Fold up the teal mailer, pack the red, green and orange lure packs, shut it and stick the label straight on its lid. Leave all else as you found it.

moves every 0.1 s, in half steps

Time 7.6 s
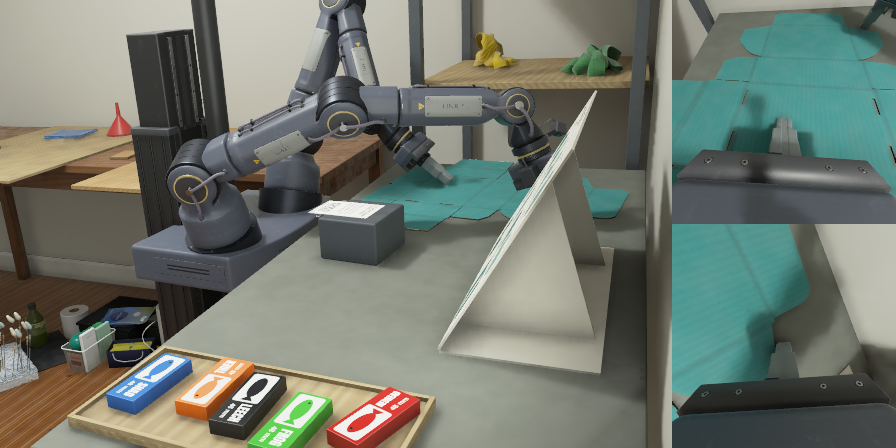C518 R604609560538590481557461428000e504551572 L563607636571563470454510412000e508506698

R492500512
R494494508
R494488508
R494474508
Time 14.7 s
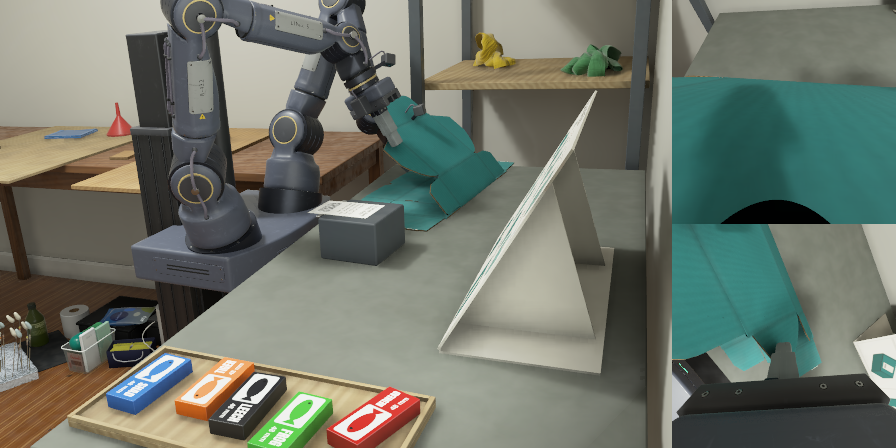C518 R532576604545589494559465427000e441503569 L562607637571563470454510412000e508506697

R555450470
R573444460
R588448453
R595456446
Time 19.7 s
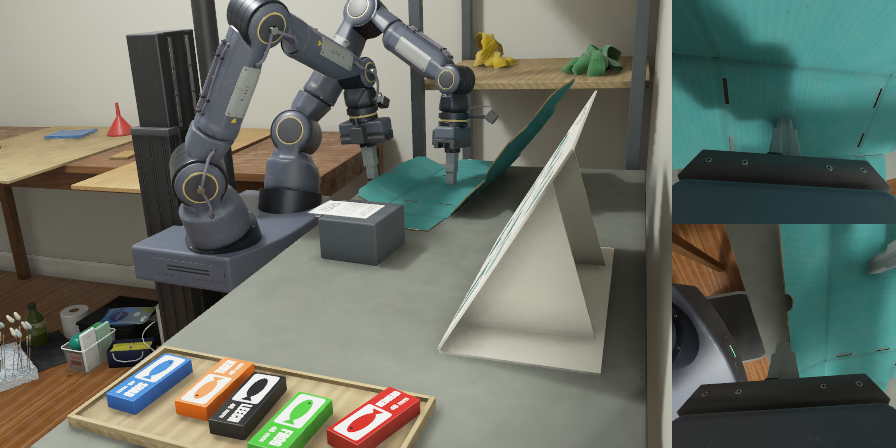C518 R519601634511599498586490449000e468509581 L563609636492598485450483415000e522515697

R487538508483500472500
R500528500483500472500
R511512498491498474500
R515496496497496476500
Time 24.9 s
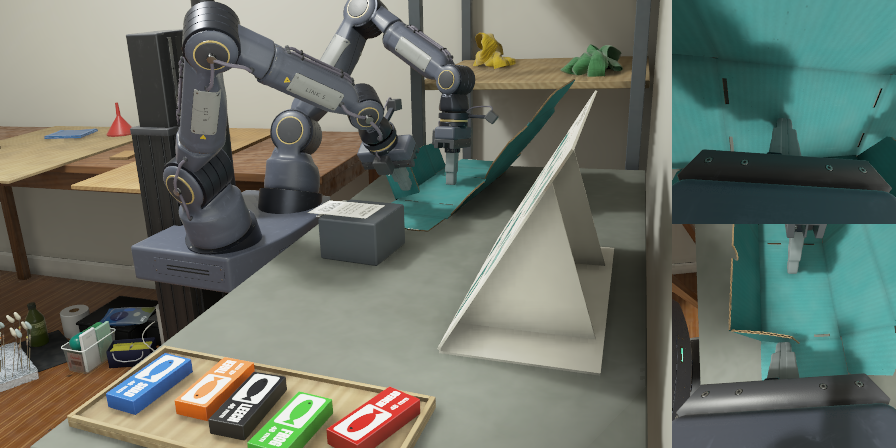C518 R537600606538581544586488450000e453515549 L563609636492599485450483415000e522515697

R530502566497500493500
R511510568498500496500
R494516562
R483518549499500497500
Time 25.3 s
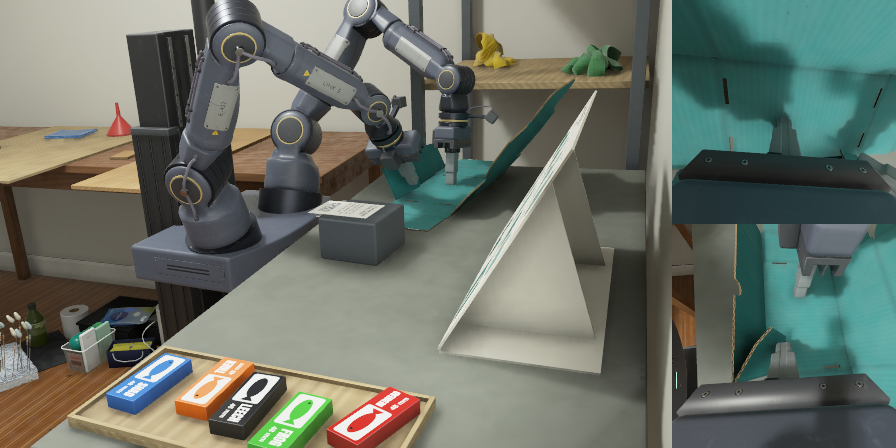C518 R540601618540581543585484450000e461513557 L563609636492599485450483415000e522515697

R485514533
R489508517
R494504505
R499500497
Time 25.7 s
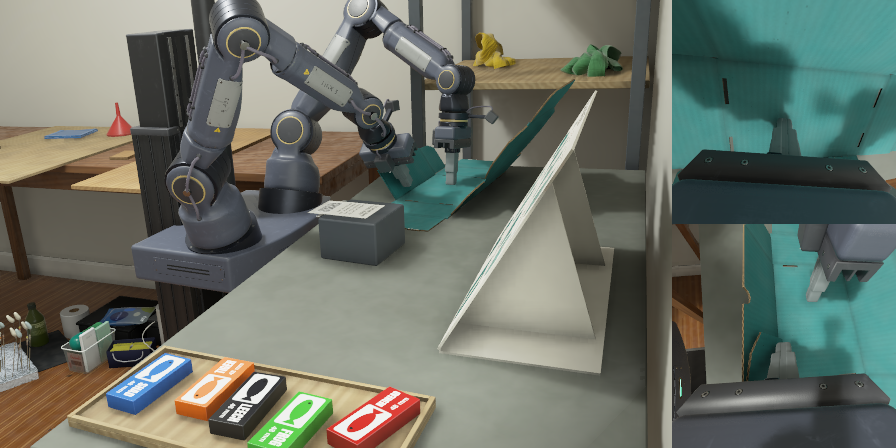C518 R537603624541581543585483450000e462512560 L563609636492598485450483415000e522515697

R513488467
R519476433501500503500
R499478412502500504500
R481488407504500505500
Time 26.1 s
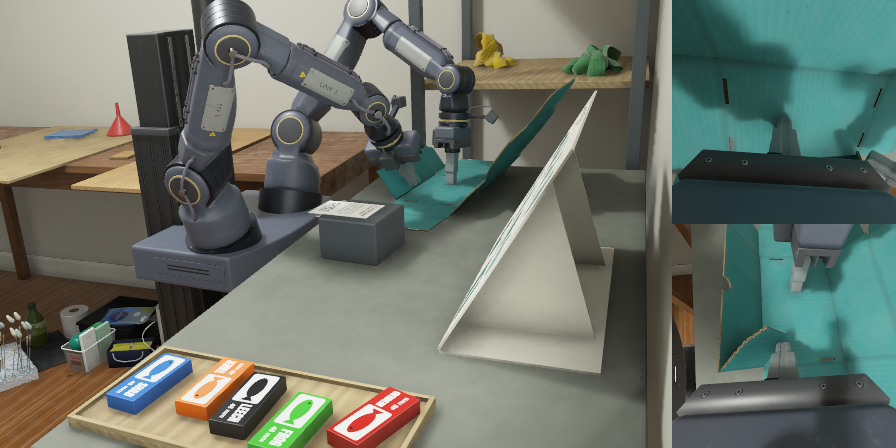C518 R539600612540581543585485450000e457514552 L563609636492598485450483415000e522515697

R502496409503500507500
R535502410500500507500
R531510405491500513500
R512514401481500521500
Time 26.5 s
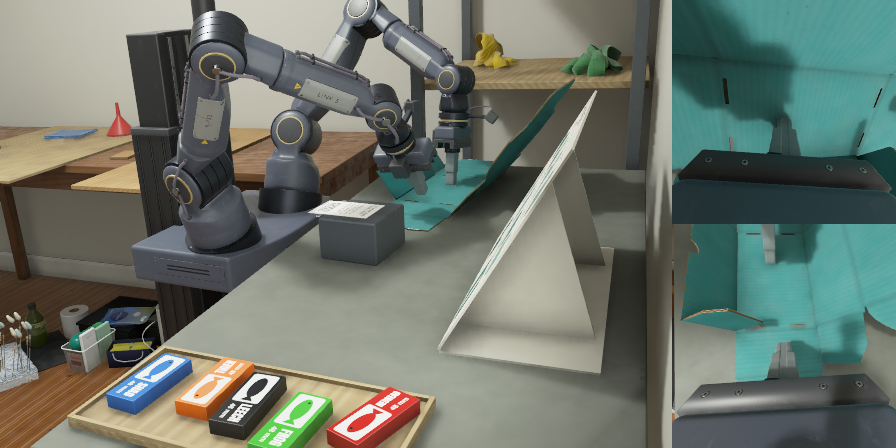C518 R543600591534584542586490450000e455519544 L563609636492599485450483415000e522514697

R519516404469502527500
R543518413466502528500
R570516429476502520500
R583516450497502508500
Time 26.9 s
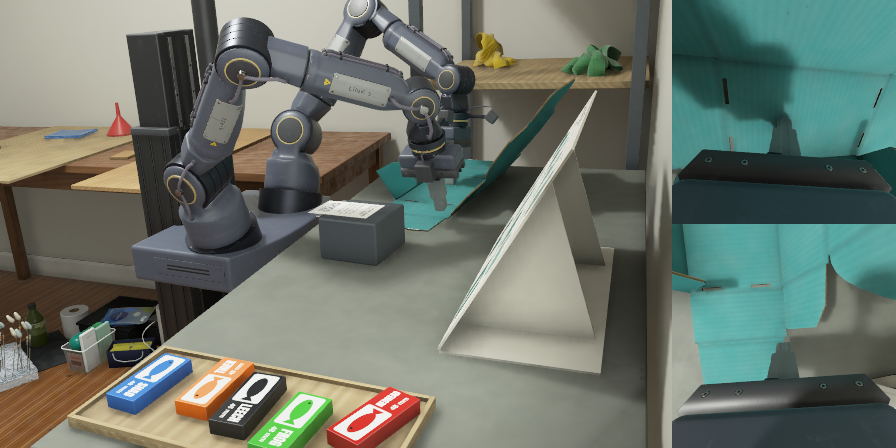C518 R549603574519595526587495451000e467523547 L563609636492599485450483415000e522515697

R582520498531502490500
R565518540556502475500
R518504541542502478500
R471486531
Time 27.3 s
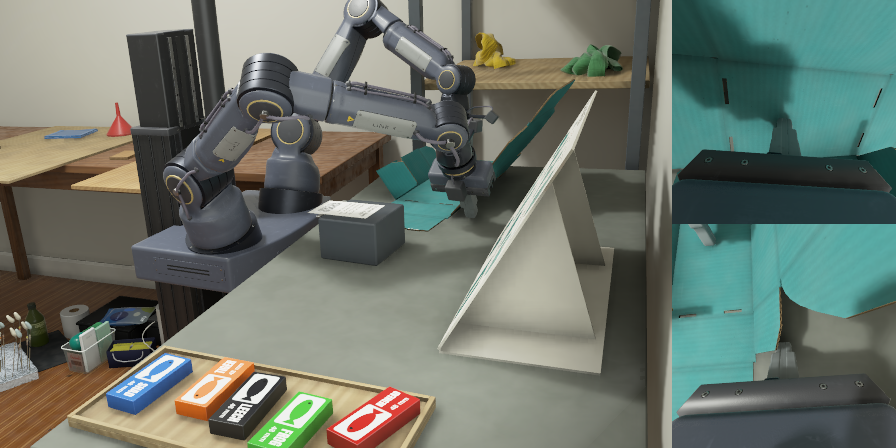C518 R563607575527583548586501450000e472536538 L563609636492599485450483415000e522514697

R451470544502500497500
R452464564
R470464576
R489468573
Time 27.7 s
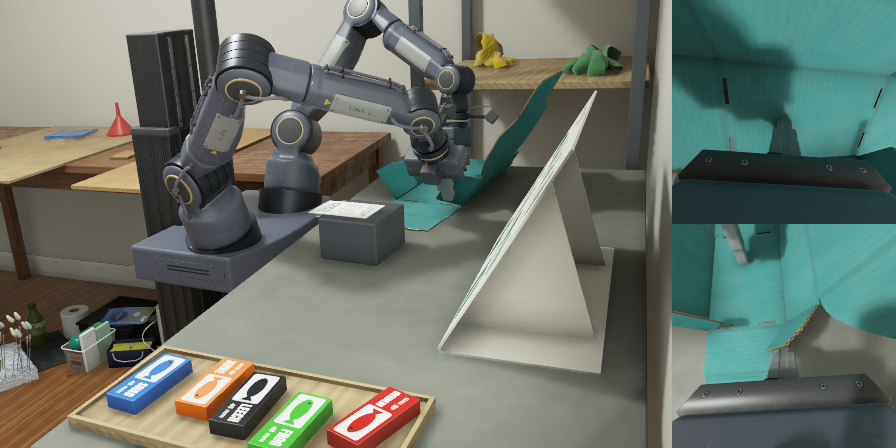C518 R554600587529582549586500450000e465527541 L563609636492599485450483415000e522515697

R498480545
R500492514501500498500
hold
hold
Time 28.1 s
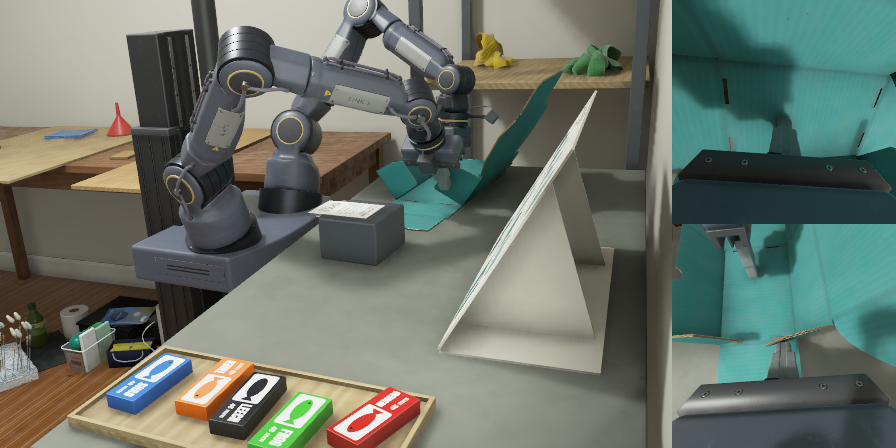C518 R554598593529582549586499450000e465525543 L563609636492599485450483415000e522515697

hold
R513498531
R530498559498500499500
R546508563
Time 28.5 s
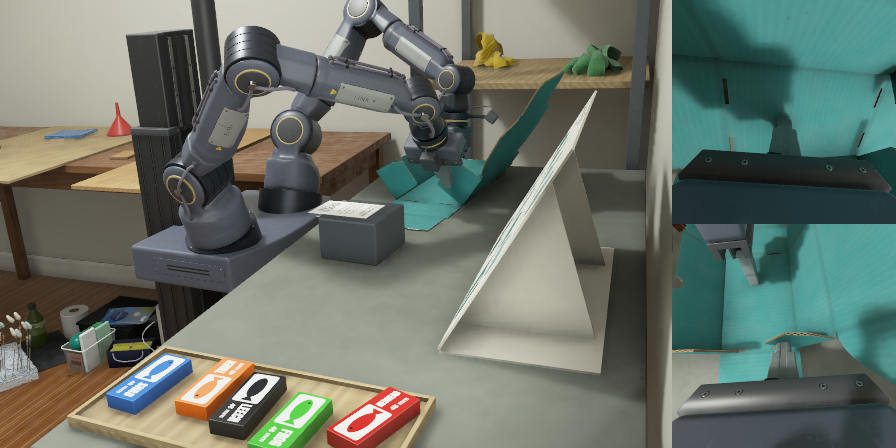C518 R556597597529582550586499450000e469525546 L563609636492599485450483415000e522515697

R555518547498500499500
R550524529
R540524515499500497500
R527518504
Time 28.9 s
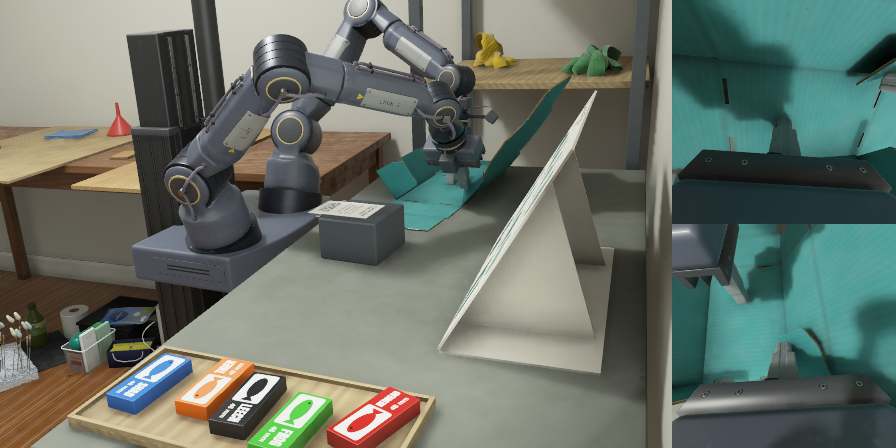C518 R567602605530582549586498450000e480530551 L563609636492598485450483415000e522514697

R514510500
R507504500
R497498501
R469482496
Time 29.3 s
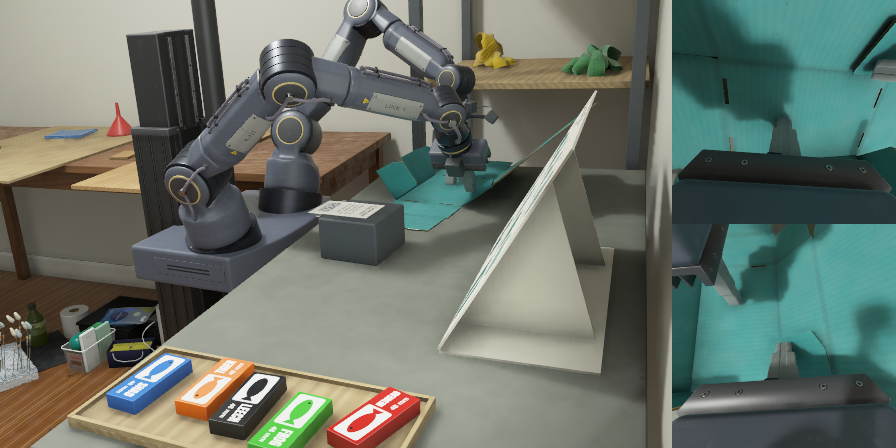C518 R569603605530582548586498450000e481531551 L563609636492599485450483415000e522514697

R441466484502500501500
R430466454
R431480434501500503500
R435490446
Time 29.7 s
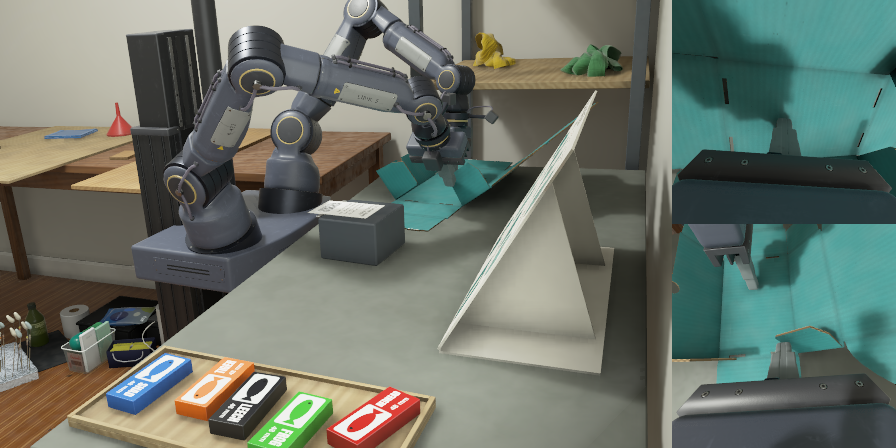C518 R557598599530582549586498450000e467525545 L563609636492598485450483415000e522515697

R438496470501504503500
R441496479498522511500
R444496476495542521500
R447496471495556525500
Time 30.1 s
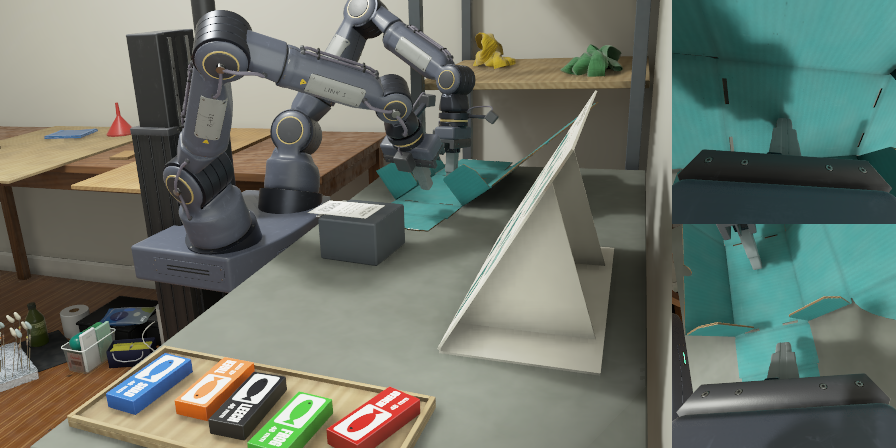C518 R543596590531585543577504436000e455517547 L563609636492599485450483415000e522515697

R453496466495564528500
R458496459494566530500
R461496454493568532500
R465498452494566530500
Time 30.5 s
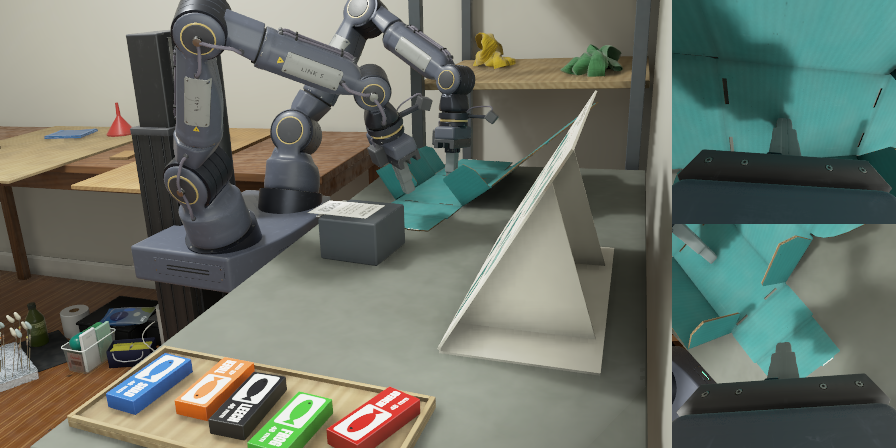C518 R534596583529592526542512410000e446509556 L563609636492599485450483415000e522515697

R469498450494568530500
R470504448491568530500
R469510450491568530500
R474520456494564527500
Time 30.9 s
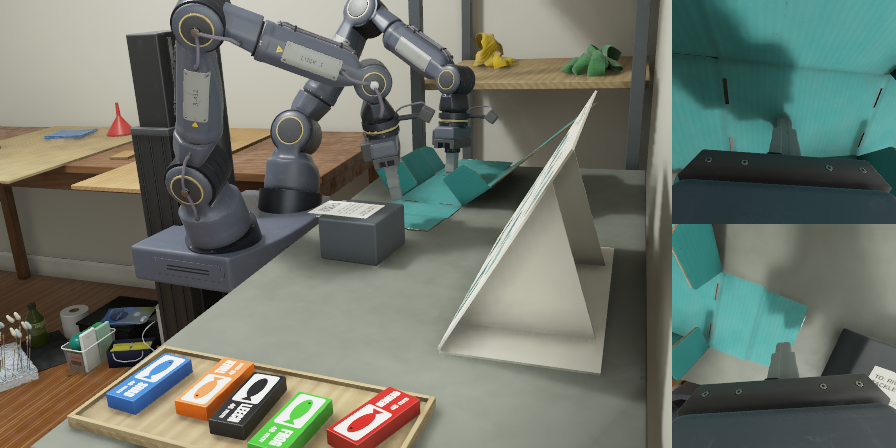C518 R526597570515599507483510402000e447507560 L563609636492599485450483415000e522515697

R481528468495556525500
R490536483496542519500
R496536495497528512500
R498532499498514506500
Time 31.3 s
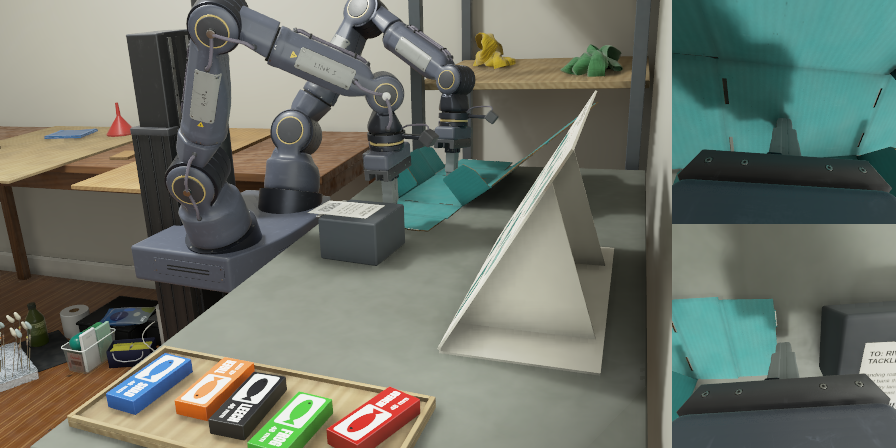C518 R524603565503600502453503412000e454509561 L563609636492599485450483415000e522515697

R499524502
R499516502
R502510501
R502512501
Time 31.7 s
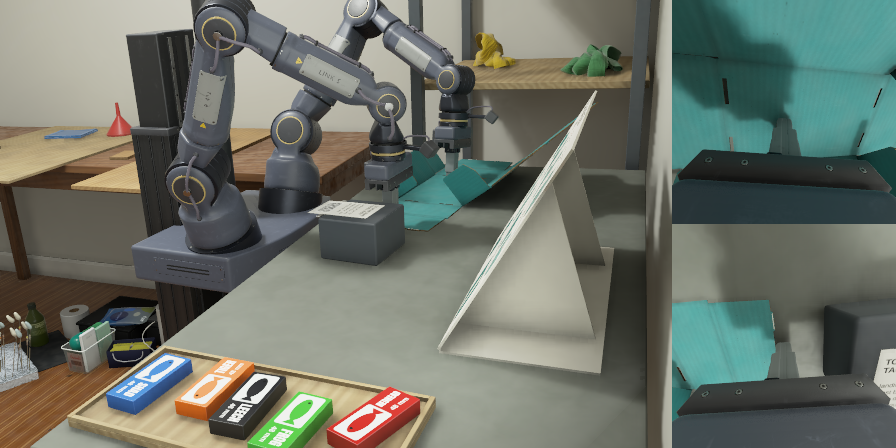C518 R524608566501600502450502414000e456510561 L563609636492599485450483415000e522515697

R499514502
R499512502
R500510500
hold
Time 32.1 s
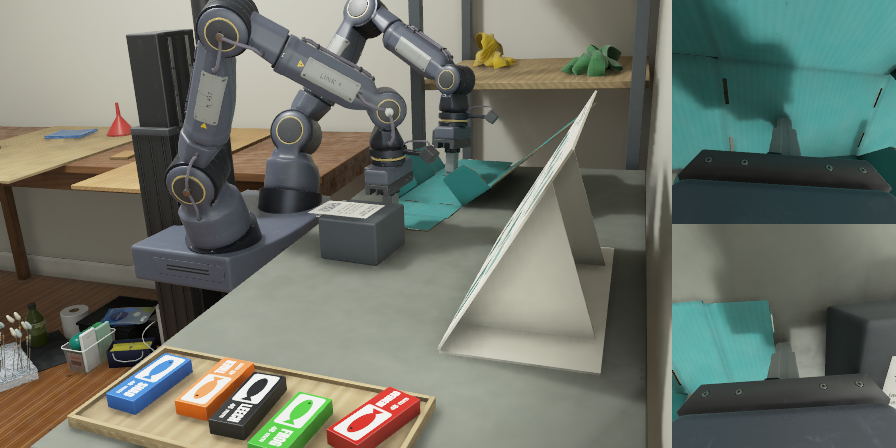C518 R524610566501600501450502414000e457510561 L563609636492599485450483415000e522515697

hold
R501504503
R503502507
R505502511
R507500512
R505496511
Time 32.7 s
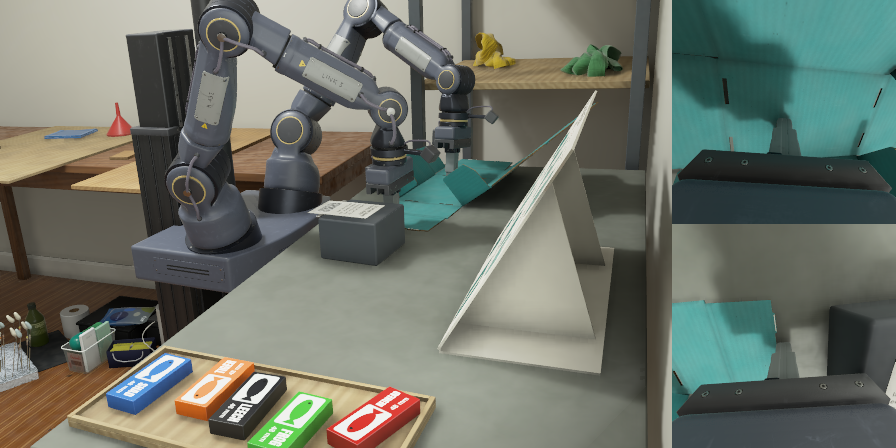C518 R524610566501600501450501414000e458510561 L563609636492599485450483415000e522515697

R504488508
R505472511
R507458515
R513450523
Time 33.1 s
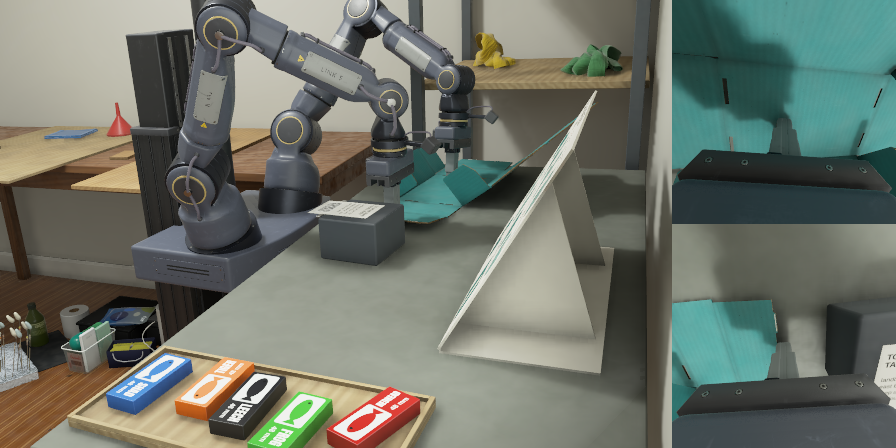C518 R525605567500600501450501414000e456509562 L563609636492599485450483415000e522515697

R517446531
R522450539
R526460544
R528470548
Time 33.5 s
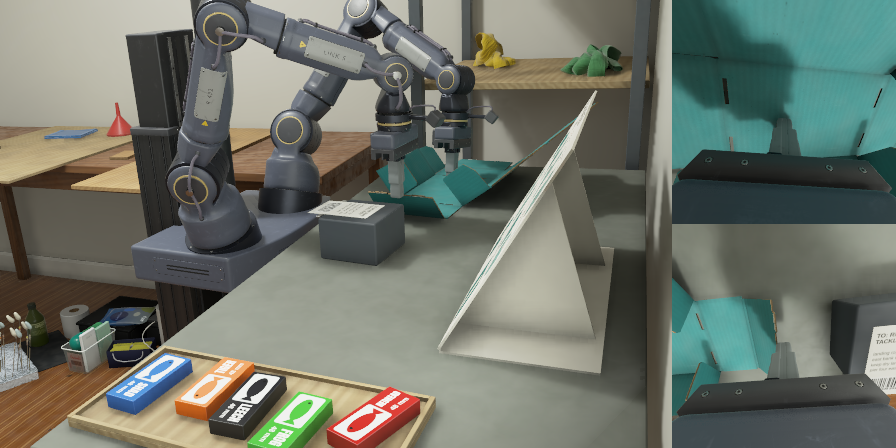C518 R528594573500600501449501414000e456508565 L563609636492599485450483415000e522515697

R524480543
R503502507
R481522468
R469538450e479504474
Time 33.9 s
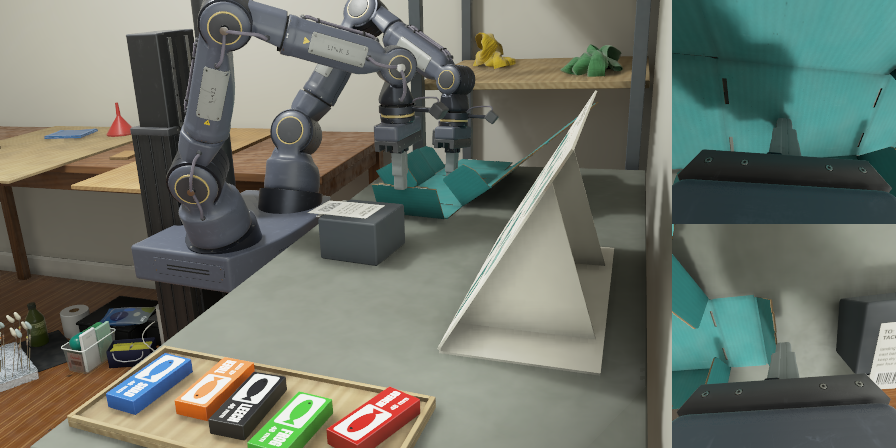C518 R529592576501600501450501414000e455508565 L563609636492598485450483415000e522515697

R472546452503500499500
R481542468511500495500
R488538482517500490500
R495524494513500492500
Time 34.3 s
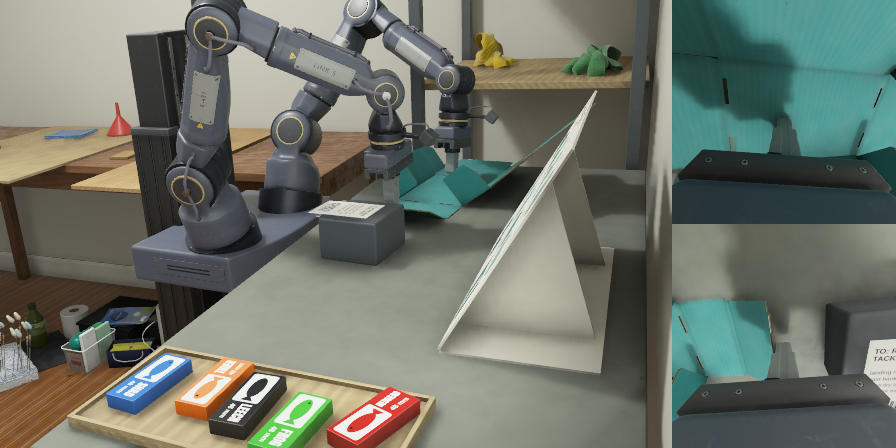C518 R525602567503600507450507414000e452509559 L563609636492598485450483415000e522515697

R498510499505500496500
hold
hold
hold
hold
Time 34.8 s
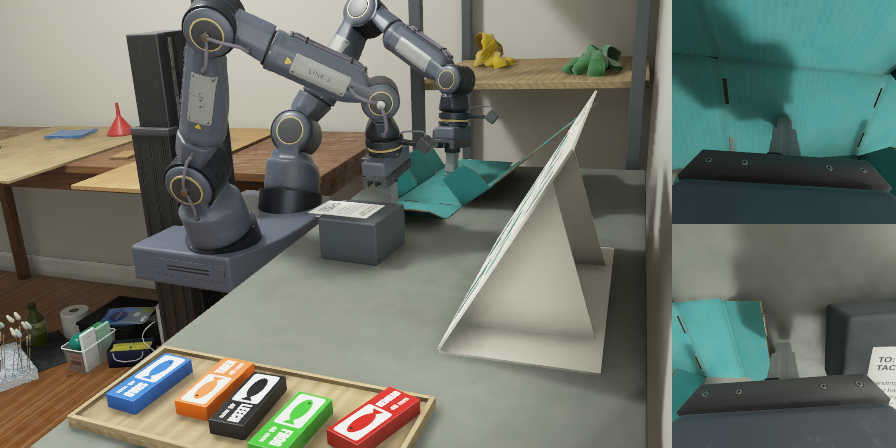C518 R524604566506599511450512414000e452509558 L563609636492599485450483415000e522515697

R515492527516500491500
R530482555531500483500
R538460562525500485500
R545442577513500492500
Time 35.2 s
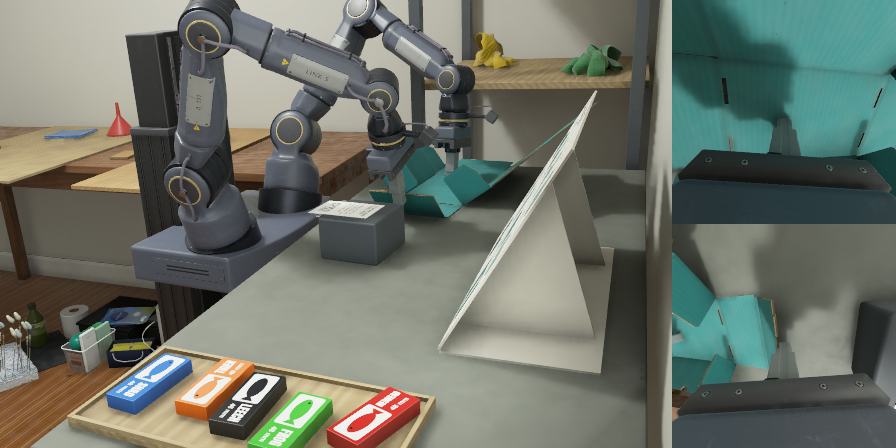C518 R530598576515595526452530417000e450509557 L563609637492599485450483415000e522515697

R542430573
R539426570501500498500
R540438569
R540454569
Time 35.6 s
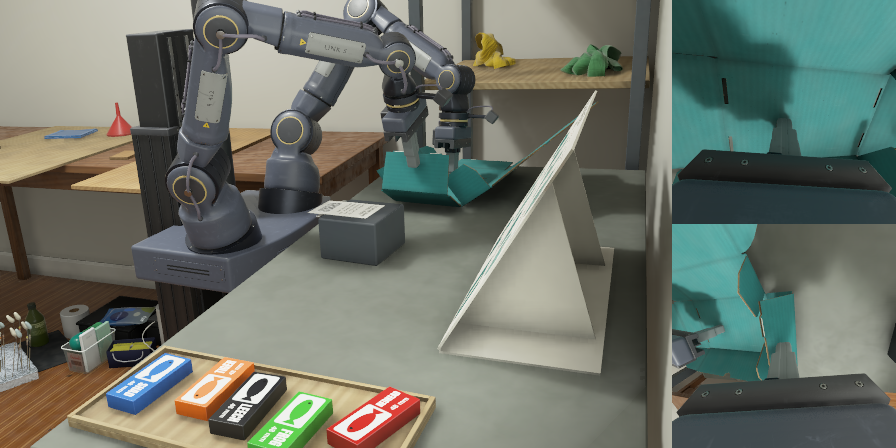C518 R539584592515595526452530418000e454508562 L563609637492599485450483415000e522515697

R536470564
R532484556500500500500
R529494549491500506500
R523500540483500510500
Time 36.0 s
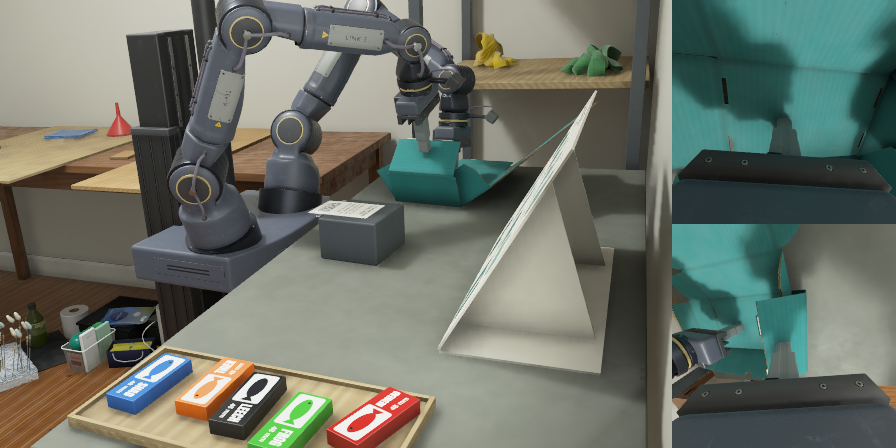C518 R545580603512597522452525416000e463510568 L563609637492599485450483415000e522515697

R509496516485500507500
R492486487
R477474463
R471470454
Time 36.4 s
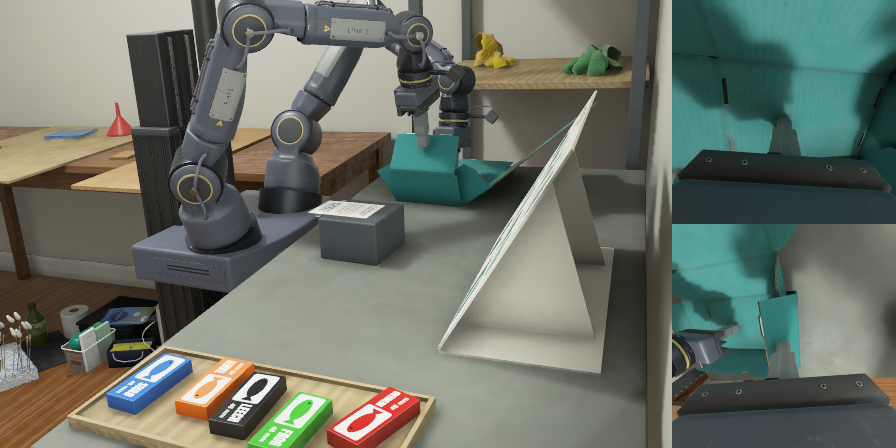C518 R543577600510598518451520415000e463509570 L563609637492599485450483415000e522515697

R481480468
R493492488
hold
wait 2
B500499500
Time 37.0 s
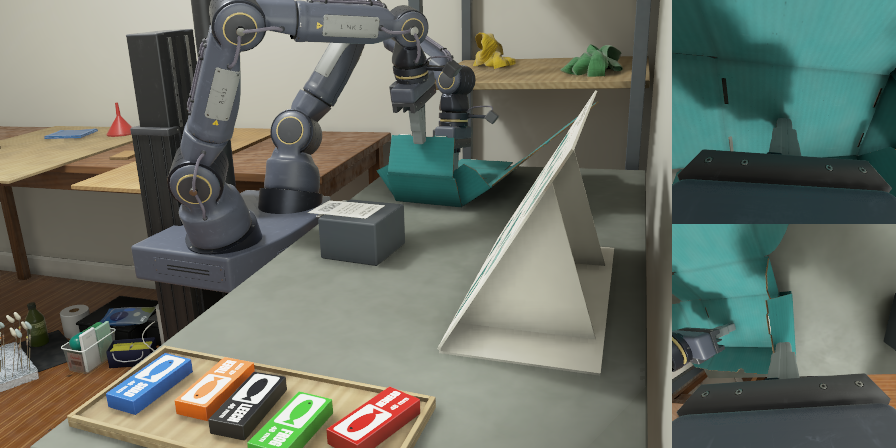C518 R542575597510598518451521415000e460508569 L563609637492599485450483415000e522515697

B499491500
B499477500
B498462500
B498451499
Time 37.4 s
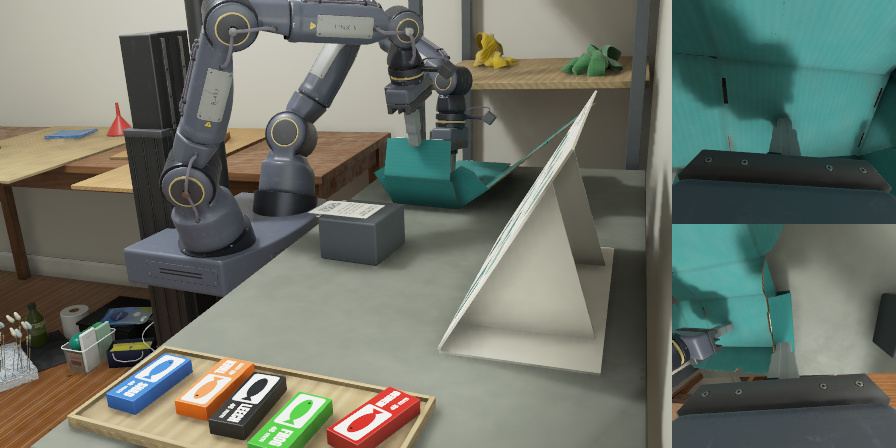C518 R538575590510598517451520415000e456508561 L560609631492599486450484415000e517514689

B497446499
B497450499
B498461500
B499474500
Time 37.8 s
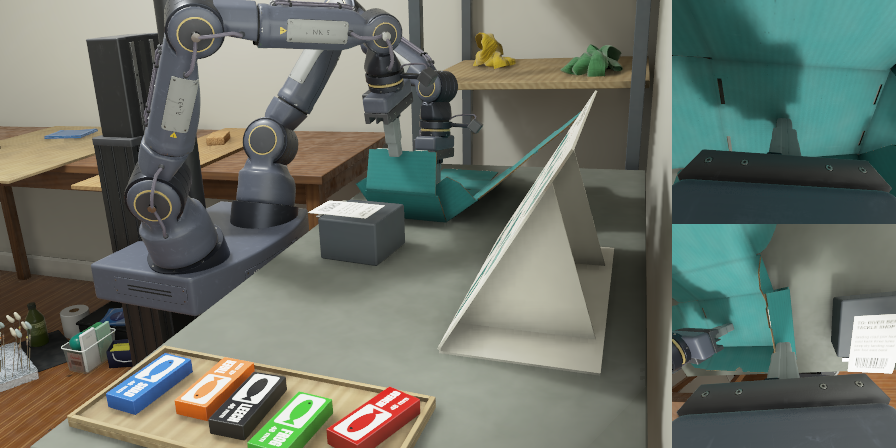C518 R527575570510598518451521415000e445508542 L549609612493599487450485415000e507514671

B499490500
hold
hold
hold
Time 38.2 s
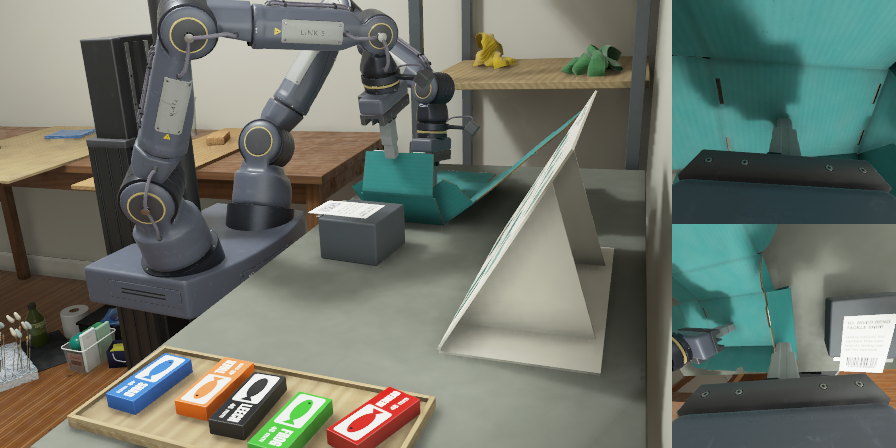C518 R525575569510598518451521415000e444508540 L547609609492599486450484415000e506514668

hold
R493484478 L498500499500500500500
R488470465500496500500
R503462492498482496500 L498500499
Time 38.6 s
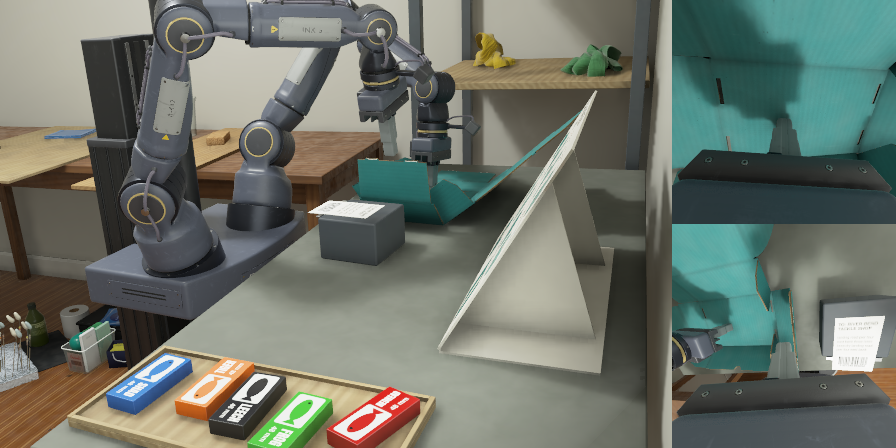C518 R524572564510598518452520415000e442508539 L547609609492599487450485415000e505514668

R523466533496462492500
R536484556494444491500
R540502562492432490500
R541512560492430490500
